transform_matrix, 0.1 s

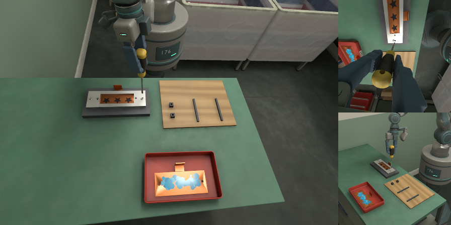R 424 -266 209, 16 11 -98, -74 67 -5, 31. Base. Camera 818 -426 604, -41 33 -85, 47 88 11
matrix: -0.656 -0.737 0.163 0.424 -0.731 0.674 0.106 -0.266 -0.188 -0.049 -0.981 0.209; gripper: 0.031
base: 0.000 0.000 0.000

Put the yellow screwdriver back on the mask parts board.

matrix: -0.655 -0.737 0.163 0.424 -0.731 0.674 0.106 -0.266 -0.188 -0.050 -0.981 0.209; gripper: 0.000
